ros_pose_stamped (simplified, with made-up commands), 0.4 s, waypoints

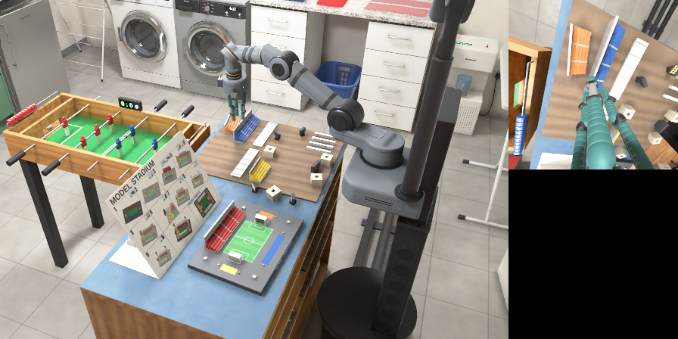R 697 -170 113, 0 -13 -99, -42 -90 12, 29. Base. Camera -76 1466 1173, 31 -74 -60, -92 -40 1
pose: {position: {x: 0.6974, y: -0.1695, z: 0.1126}, orientation: {x: 0.975, y: -0.213, z: 0.011, w: 0.062}}
gripper: {position: 0.0294}
base: {forward: 0.0000, left: 0.0000, turn_left: 0.000}

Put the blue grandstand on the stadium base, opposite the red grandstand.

pose: {position: {x: 0.7055, y: -0.1911, z: 0.1012}, orientation: {x: 0.967, y: -0.246, z: 0.017, w: 0.063}}
